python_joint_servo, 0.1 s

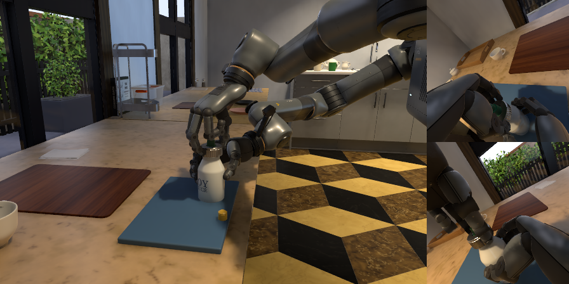R joints 55 14 -60 76 -162 23 -66, 560 281 69, 1 93 -38, 100 -1 0, 51, tips 17 10 124, 26 77 124, 6 77 124, -15 75 121. L joints 79 80 -85 124 59 -91 119, 560 286 130, 0 0 -100, -57 -82 0, 40, tips 17 -15 124, 26 -71 125, 6 -72 125, -13 -40 65. Torso joints 537. Camera 332 902 313, 32 -91 -26, -94 -34 0
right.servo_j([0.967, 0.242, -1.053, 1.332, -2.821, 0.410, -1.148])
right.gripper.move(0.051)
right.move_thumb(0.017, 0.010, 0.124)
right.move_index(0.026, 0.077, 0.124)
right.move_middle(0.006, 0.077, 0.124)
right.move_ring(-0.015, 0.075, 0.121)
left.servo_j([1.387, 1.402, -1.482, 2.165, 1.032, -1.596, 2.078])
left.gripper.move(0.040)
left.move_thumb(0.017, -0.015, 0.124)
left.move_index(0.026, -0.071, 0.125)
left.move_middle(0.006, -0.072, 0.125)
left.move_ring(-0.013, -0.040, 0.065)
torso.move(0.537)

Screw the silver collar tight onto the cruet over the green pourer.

right.servo_j([0.967, 0.238, -1.056, 1.324, -2.821, 0.407, -1.148])
right.gripper.move(0.036)
right.move_thumb(0.018, 0.039, 0.119)
right.move_index(0.025, 0.061, 0.121)
right.move_middle(0.006, 0.069, 0.123)
right.move_ring(-0.015, 0.071, 0.120)
left.servo_j([1.359, 1.550, -1.504, 2.248, 0.926, -1.290, 1.722])
left.gripper.move(0.024)
left.move_thumb(0.018, -0.033, 0.121)
left.move_index(0.025, -0.061, 0.123)
left.move_middle(0.006, -0.063, 0.122)
left.move_ring(-0.013, -0.040, 0.062)
